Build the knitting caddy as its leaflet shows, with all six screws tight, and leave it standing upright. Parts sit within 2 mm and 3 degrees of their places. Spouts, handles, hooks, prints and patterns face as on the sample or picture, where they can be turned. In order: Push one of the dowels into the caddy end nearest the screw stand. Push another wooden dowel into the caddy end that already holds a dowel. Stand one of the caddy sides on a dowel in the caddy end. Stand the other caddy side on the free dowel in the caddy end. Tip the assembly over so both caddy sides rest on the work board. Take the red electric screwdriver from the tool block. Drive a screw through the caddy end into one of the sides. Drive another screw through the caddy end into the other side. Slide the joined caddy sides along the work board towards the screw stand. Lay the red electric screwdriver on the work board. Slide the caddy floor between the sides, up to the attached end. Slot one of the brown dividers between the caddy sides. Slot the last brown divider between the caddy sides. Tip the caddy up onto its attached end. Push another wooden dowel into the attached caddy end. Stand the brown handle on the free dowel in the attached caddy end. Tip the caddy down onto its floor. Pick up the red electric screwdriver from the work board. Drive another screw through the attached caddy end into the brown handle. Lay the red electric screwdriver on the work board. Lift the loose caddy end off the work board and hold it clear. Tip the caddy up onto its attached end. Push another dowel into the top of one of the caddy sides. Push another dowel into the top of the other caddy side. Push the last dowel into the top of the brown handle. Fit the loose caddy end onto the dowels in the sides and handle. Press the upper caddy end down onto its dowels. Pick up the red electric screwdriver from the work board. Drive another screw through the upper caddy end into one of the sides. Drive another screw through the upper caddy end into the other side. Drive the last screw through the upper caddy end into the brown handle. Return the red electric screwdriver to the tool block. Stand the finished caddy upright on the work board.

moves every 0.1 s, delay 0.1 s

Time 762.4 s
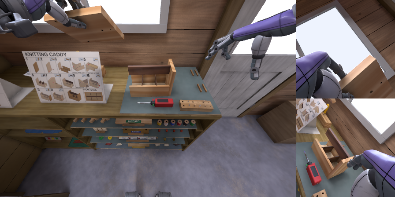C549 R563545321500600500443500582096t515483621i524610622m506613622r488547588e623520248 L451520344520565574483576438011t516467625i522439625m500442624r489457556e378530250 E501549

Lt501464483i499518493
Rt499502501r501499494
R499500500t499504501i500493502m500496501
R494503502500501500500t499509501i500488501m500491500 Lt500464483m505518490
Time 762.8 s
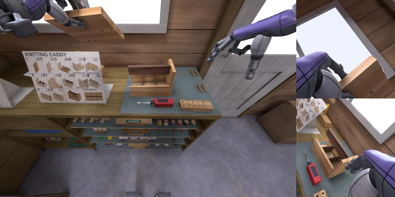C549 R563545321500600500443500582096t516488623i524605624m506606625r490540566e623520248 L451520344520565574483576438011t516467625i524439625m500442624r489457556e378530250 E501549

R487508506501503500500t499511501i500486501m500487500
R475514511502505501500t499513501i500489500m500488500
R465519515502506501500t500512500i500489500m500488500
R459523518503508501500t500512500i500488500m500488500 Lt499463482
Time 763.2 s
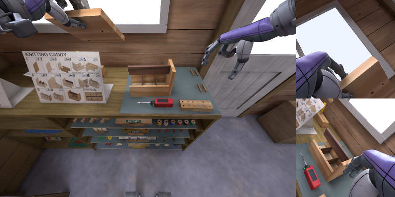C549 R553550325500600502449498586072t515503625i524589626m506591625r490540566e620519255 L451520344520565574483576438011t516467625i524440625m502442624r489457556e378530250 E501549

R456524519504509501500t500511500i500489500m500488500
R456524518504508501500t500511500i500489500m500488500e478492537
R455524518503508502500t500510500i500495500m500494500e474493539
R456523519503509502500t500503500i500495500m500495500e470496540
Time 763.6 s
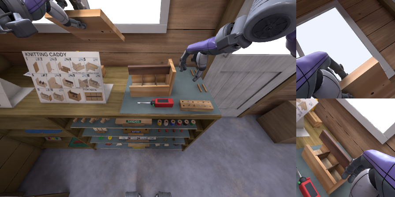C549 R534561333499600507460493591045t515516625i524575626m506577625r490540566e611516271 L451520344520565574483576438011t515467625i524440625m502441625r489457556e378530250 E501549

R456524519504509501500t500503500m500497500e466501541
R457524519504508501500t500500499m500499500e462503539
R456525519504509501500t501508499i499496499m500497499r500500498e458506538 Le500502500
R455525520503509501500t500501500i500499500m500499500r500500499e454509536
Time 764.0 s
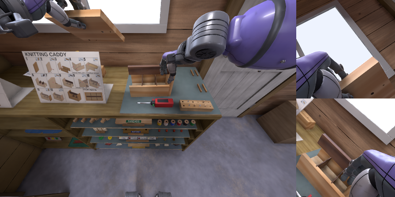C549 R515571342498599512472489595039t515519624i524572625m506574625r490540566e595516288 L451520344520565574483576438011t515467625i524440625m502441625r489457556e378530250 E501549

R455524520503509501500t500506499i500497499m500496499r500500499e453512532
R457524519504509501500t499498500i500502500m500500501r500500501e452515527
R456524519504509501500i500502500e448518524
R456525519504509501500t500497501e449519519
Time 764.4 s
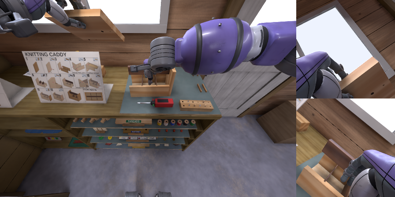C549 R496582350499599516485484598036t515521624i523572625m506573625r490540566e573523300 L451520344520565574483576438011t515467625i524440625m502441625r489457556e378530250 E501549

R458525519504508501500e450519514
R465526517503507501500
R474528515502506501500
R486524511 Lt499463482i497518492m503519489
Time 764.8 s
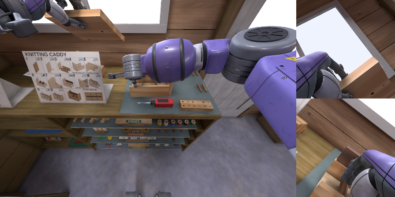C549 R481593357499598520496480598038t515520625i524573625m506573626r490540566e554532304 L451520344520565574483576438011t515467625i524440625m502441625r489457556e378530250 E501549

R494518506501501500500
R499510503
Li496516493m501519490
hold
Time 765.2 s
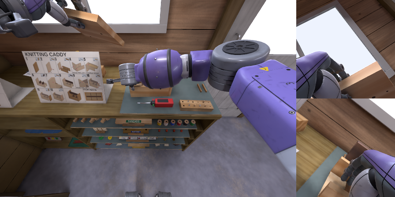C549 R479598359499598521496479598038t515520625i524573625m506573626r490540566e551535304 L451520344520565574483576438011t510467624i524442624m504439625r489457556e378530250 E501549

Lt504464483m501521489
Lt505463483i498515494m504522487
hold
Lm499519490
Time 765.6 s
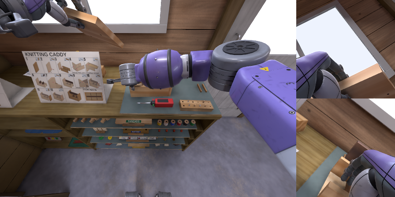C549 R479598359499598521496479598038t515520625i524573625m506573626r490540566e551535304 L451520344520565574483576438011t510467624i523443624m509439625r489457556e378530250 E501549

R501499500 Lt506463483m497517492
Lt508462482i497512494
R500499500 Lt512463483
Lt514464483m496521489
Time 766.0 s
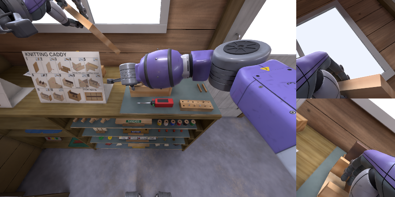C549 R479598359499598521497479598038t515520625i524573625m506573626r490540566e551535304 L451520344520565574483576438010t506466624i523444623m509437626r489457556e378530250 E501549

hold
R500502500
R500505501 Lt513464483m494519490
R500511502 Lt514463483m494520490
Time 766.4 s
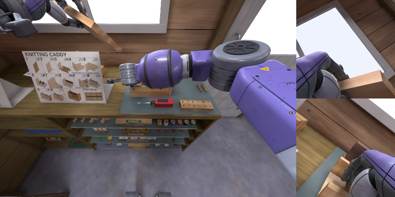C549 R479599359499598521496479598038t515520625i524573625m506573626r490540566e551536304 L451520344520565574483576438010t508466624i523443624m511438626r489457556e378530250 E501549

R500517503e495507500
R500521504 Lt513463482m495521489
R499520505
R500518504
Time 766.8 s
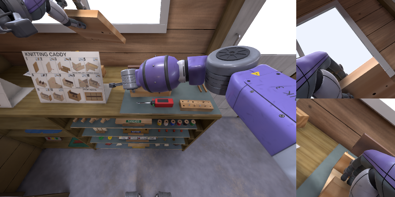C549 R479606361499598520497479598038t515520625i524573625m506573626r490540566e549540304 L451520344520565574483576438012t518467625i523439624m507442625r489457556e378530250 E501549

R500513502 Lt504462481i498518493m498517490
R500507501
R500503501 Lt500462482m498514492
Lt499463482
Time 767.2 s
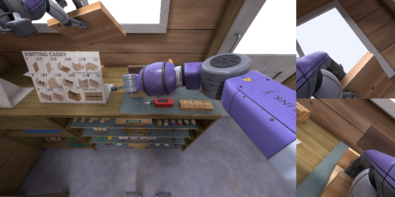C549 R479610362499598521497479598038t515520625i524573625m506573626r490540566e548543304 L451520344520565574483576438011t521467625i523439625m509443624r489457556e378530250 E501549

hold
hold
Rt500506500i500496500m500494500 Lt499463482
hold
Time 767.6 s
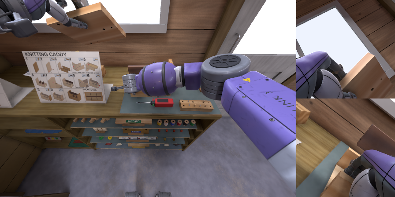C549 R479610362499598521496479598036t515521625i524573625m506572626r490540566e548543304 L451520344520565574483576438011t520467625i523439625m508442624r489457556e378530250 E501549

Rt500506500i500496500m500494500
Rt500505500i500496500m500494500
Rt500504500i500496500m500494500
Rt500505500i500496500m500494500 Lt499463482
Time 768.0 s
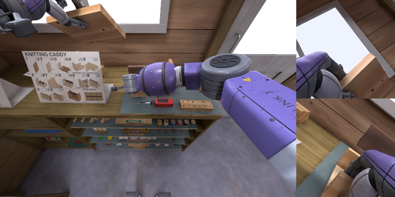C549 R479610362499598521496479598022t515528625i524567625m506564626r490540566e548543304 L451520344520565574483576438012t519467625i523439625m508442624r489457556e378530250 E501549

Rt500505500i500496500m500494500
Rt500505500i500496500m500494500
Rt500505500i500496500m500499499
Rt500500499i500496500 Li497517493m497517490
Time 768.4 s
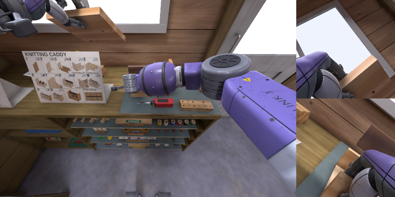C549 R479610362499598521496479598014t515532625i524562625m506560627r490540566e548543304 L451520344520565574483576438012t516467625i523440625m508440625r489457556e378530250 E501549

Ri500496500
Rt500508498i500498499m500495498
Rt502523493i499492497m499489496r500500498
Rt504535485i497486494m499483492r500500497
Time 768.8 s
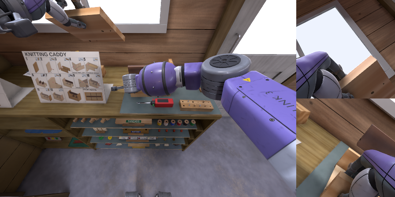C549 R479610362499598521496479598012t515533624i524561625m506560626r490540566e548543304 L451520344520565574483576438012t515467625i521439625m506441625r489457556e378530250 E501549

Rt505538481i497483493m499481490
Rt505536482r500500497
Rr500500497
Rt503535482i497483493m495481490
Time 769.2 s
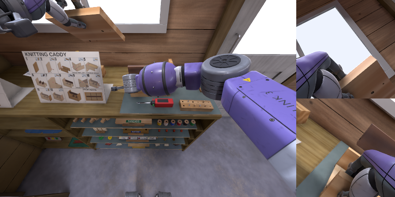C549 R479610362499598520497480598010t517535624i524560625m511560625r490540562e548543304 L451520344520565574483576438012t515467625i521439625m506441625r489457556e378530250 E501549

Rr500500497
hold
Rr500501497
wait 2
Rt504535482m495480489r500501498
Lt501464483m499518490
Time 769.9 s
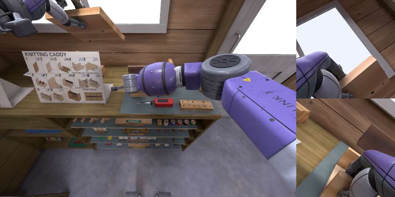C549 R479610362499598520497480598010t517535624i524560625m510560625r490541557e548543304 L451520344520565574483576438012t515467625i521439625m506441625r489457556e378530250 E501549

hold
Rm501480490r500501499
Li499516494
hold
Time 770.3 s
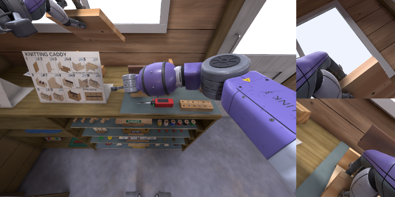C549 R479610362499598520496480598010t514535624i524560625m501560625r490543556e548543304 L451520344520565574483576438012t515467625i522440625m509440625r489457556e378530250 E501549

R503498500500501501500
R505495500500501502500
R507489501501501505500
R509482501501501508500
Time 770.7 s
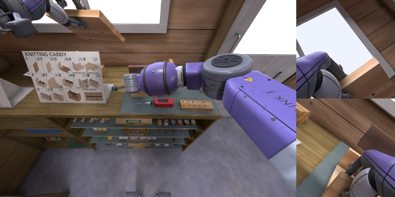C549 R480609362497598520497480598010t514535624i524560625m500560626r490543555e551542304 L451520344520565574483576438012t514467625i522440625m509440625r489457556e378530250 E501549

R511477500500500511500e528489499
R513473500500500514500e533489497
R515472500499501515500e534492495 Lt503463482i499515494m496519489
R517472500499501515500e536494492
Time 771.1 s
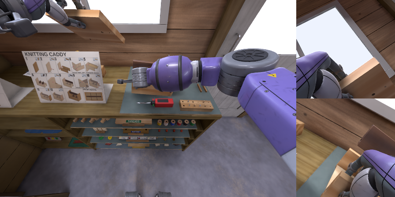C549 R484599362480596520500479598010t514535624i524560625m500559626r490543555e565538302 L451520344520564574483576438012t514467625i522440625m509440625r489457556e378530250 E501549

R519473500500500515500t506536482i497482492m505480489e537497490
R520474500500500515500e537497488
R521476500500500515500e534498487 Lt505463482i497513494m494521488
R522477500500501515500e533499485
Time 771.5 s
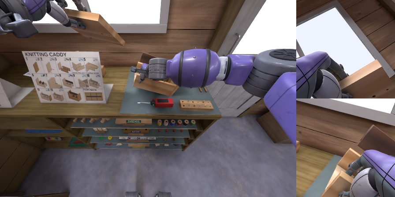C549 R491588362459589519505481598010t514535624i523560625m502560626r490543555e580537298 L451520344520565574483576438011t514467625i524441624m510440625r489457556e378530250 E501549

R524478500499501515500t505535482e533501483
R524480500499500515500e531502482
R526481501500500515500e530503481
R527483500500500515500e528503480
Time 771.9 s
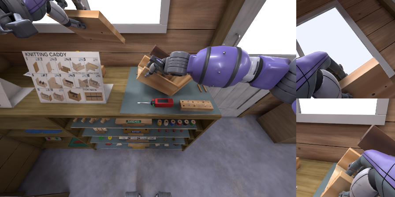C549 R500579363440578519509484598010t514535624i523560625m502560626r490543555e593538290 L451520344520565574483576438012t514467625i523440624m508440625r489457556e378530250 E501549

R528485500500500515500e526503479
R529486501500500515500e524503479
R529488501499500515500e522503479
R529490501499500515500e519503480 Lt506463482
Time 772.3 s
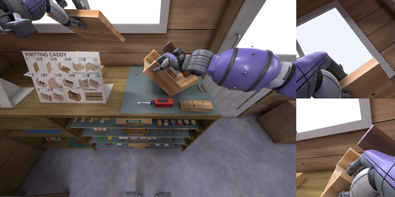C549 R512572363424563518512486598010t514535624i523560625m502559626r490543555e604539281 L451520344520565574483576438012t514467625i523440624m508440625r489457556e378530250 E501549

R531491501500501515500t504535483e518501480
R531494501500501515500
R531496501499500515500
R531498501499500515500
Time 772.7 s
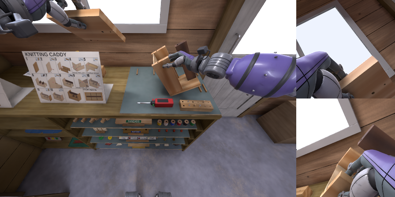C549 R524567363412544518515490598010t514535624i523560625m502559625r490543555e611538274 L451520344520565574483576438012t516467625i523440624m508441625r489457556e378530250 E501549

R532499501499500515500
R531501501499500515500
R531503501499500515500
R530505501499500514500
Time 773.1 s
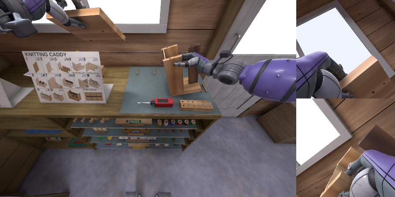C549 R538566364404523518517495598010t514534624i523559624m502559625r490543555e614535269 L451520344520565574483576438012t516467625i523440624m508441625r489457556e378530250 E501549

R528506501500500513500
R523504501500500512500t503538482m503483491
R519503501500500510500
R514503501500500506500
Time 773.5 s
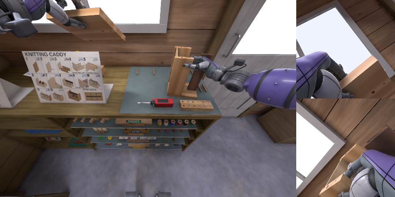C549 R549567364402504517517499598009t513532625i523557624m500557624r490543555e615538268 L451520344520565574483576438012t516467625i523440624m508441624r489457556e378530250 E501549

R509502501499500503500t504538481i498486494m505482489
hold
hold
R501500500500501500500t503538481i497485493m501484491
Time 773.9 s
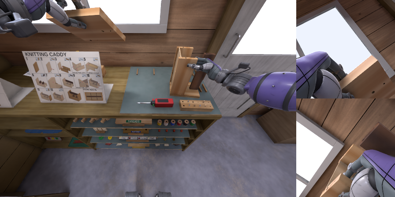C549 R552568364401500517517500599010t514533625i523558624m504557624r490543555e615539268 L451520344520565574483576438012t516467625i523440624m508441624r489457556e378530250 E501549

R501500500m501485492
Rm502484491
Rt504538481i499485494m503482490
Rm498487494
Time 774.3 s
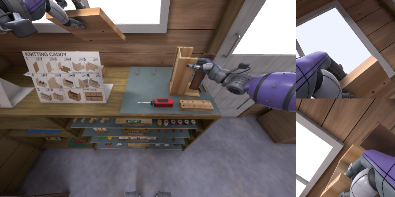C549 R552568364402500517517500598010t514533625i521558624m509558624r490543555e615539268 L451520344520565574483576438012t516467625i523440624m508441624r489457556e378530250 E501549

Rt501520493i499492497m498493497
R501502501t501500500i499500500m502499500
Rt500499500i499501500m502500500
Rt500499500i500502500m501501500
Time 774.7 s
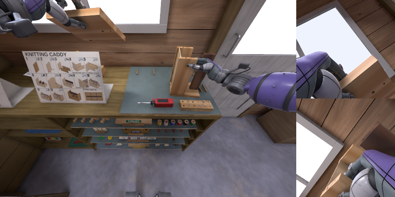C549 R552568364402500518518500598012t514531625i521559624m507559625r490543555e615539268 L451520344520565574483576438012t516467625i523440624m508441624r489457556e378530250 E501549

Rt499499499m501502499
Rt499499499i500503500m501503499 Lt503463482i499514495
Rt500492499i500510501m500509500r500499504
Rt501489500i501515501m500513501r500499505
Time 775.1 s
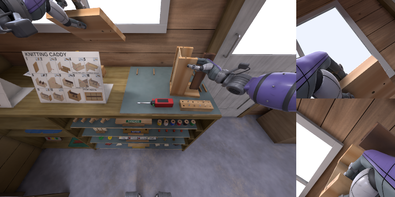C549 R552568364402500518518500598020t514528624i521563624m508563624r490543556e615539268 L451520344520565574483576438012t516467625i524440625m508441625r489457556e378530250 E501549

Rt501491500i502512501r500500506
Rt501496500i502505500m499505500r500499506
Ri501500500r500499505 Li498513495
Rr500498504
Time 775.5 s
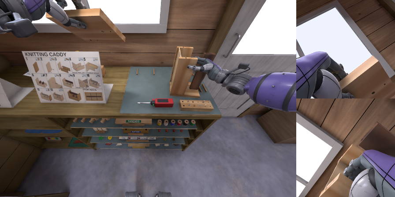C549 R552568364402500518518500598039t515520624i523574625m507573625r490541564e615539268 L451520344520565574483576438012t516467625i524440625m508441625r489457556e378530250 E501549

Rt500501500
hold
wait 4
R502500499
R506500498
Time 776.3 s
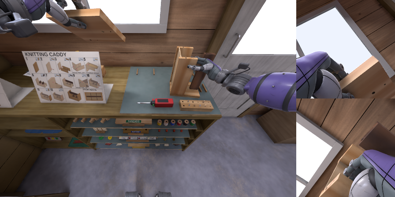C549 R552568364402500518518500598037t515521624i523573625m507573625r490540566e615539268 L451520344520565574483576438012t516467625i525440625m508441625r489457556e378530250 E501549

R514500497
R523499496
R527499493
R527498489500499498500
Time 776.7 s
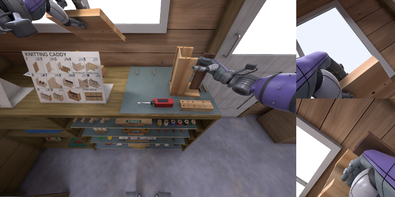C549 R560568362402500518518500598037t515521624i523573625m507572625r490540566e617538265 L451520344520565574483576438012t516467625i525440625m508441625r489457556e378530250 E501549

R524494482501498494500m499502500
R514489471502496490500
R506485462503494487500
R501481456504493485500
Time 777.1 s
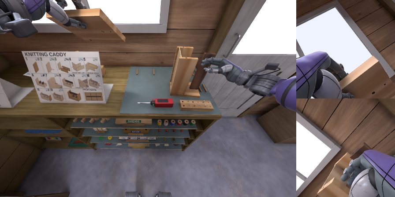C549 R567564351402513513512495599038t515521624i523573625m506574625r490540566e622533253 L451520344520565574483576438012t516467625i525440625m508441625r489457556e378530250 E501549

R498480454504493483500
R496480453504493483500
R497484461503494486500
R499490476502496491500
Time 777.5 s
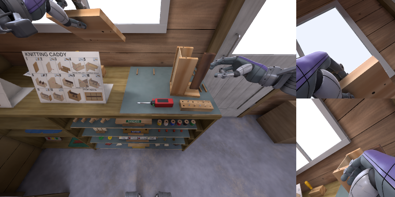C549 R566557332406535506502488599038t515521624i523573625m506574625r490540566e627534234 L451520344520564574483576438012t516467625i525440625m508441625r489457556e378530250 E501549

R499495488501497495500
R499496491500498496500
R499496491500498496500
R500495491501498497500
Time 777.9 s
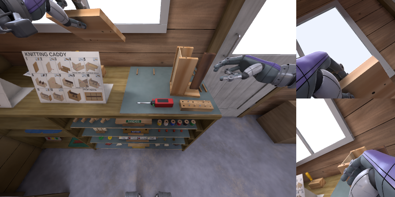C549 R566555327409541503498487599038t515521624i523573625m506574625r490540566e627535229 L451520344520565574483576438012t516467625i525440625m508441625r489457556e378530250 E501549

R500496490501499497500
R499496490501499497500
R499497491500499497500
R499496491500498496500 Lt504462482i498512496
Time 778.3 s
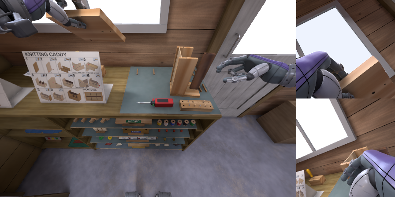C549 R566554323411545502496486599038t515521624i523573625m506574625r490540566e627534226 L451520344520565574483576438012t516467625i525440625m508441625r489457556e378530250 E501549

R499493486501497494500e500482490 Le500500501
R498488473502496490500e497474478
R497484462503495486500e495468469 Le499498500
R495483459503493484500e492469468
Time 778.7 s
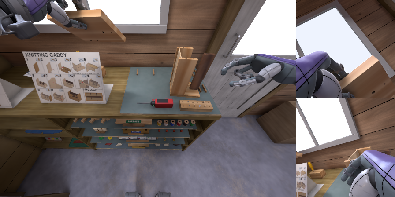C549 R566550312418557499488485598038t515521624i523573625m506574625r490540566e626524217 L451521344520565573483576437012t517467625i525439625m508440625r489457556e378531250 E501549

R496482464504493483500e490469473
R496489480504493483500e492474487
R496492495504493483500e495476502
R496495507503493483500e497477516
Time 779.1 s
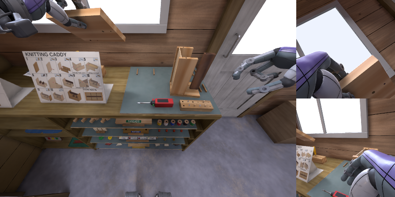C549 R564545302435576496474483595038t515521624i523573625m506574625r490540566e623512211 L451520344520565574483576438012t517467625i525439625m508440625r489457556e378530250 E501549

R497497514503493483500e496476523
R497499517503493483500e495476525
R496498517504493483500e491471525
R495497517505493483500e485464523
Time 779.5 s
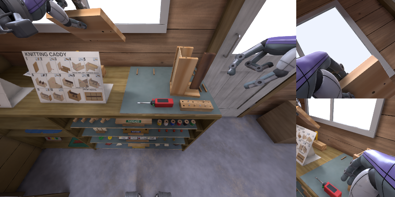C549 R564545309458590494461488591038t515521624i523573625m506574625r490540566e620501221 L451520344520564574483576438012t517467625i525439625m508440625r489457556e378530250 E501549

R495498517504493483500e479459522
R495499517504493483500e473457522
R495499517504494483500e470459520
R496500516504494484500e471465519
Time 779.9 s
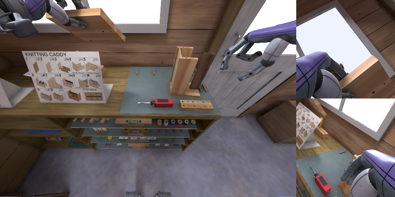C549 R563545316482598496449494586038t515521624i523573625m506574625r490540566e610483230 L451520344520565574483576438012t517467625i525439625m508440625r489457556e378530250 E501549

R497500514504494486500
R497500510503496489500
R498500506502498493500
R499500503
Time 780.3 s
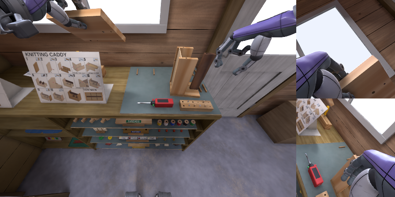C549 R562545321499600500443500582038t515521624i523573625m506574625r490540566e601475236 L451520344520565574483576438012t517467625i525439625m508440625r489457556e378530250 E501549

hold
R501500500500500500500
hold
hold
Rt500496501i500506501m500494498
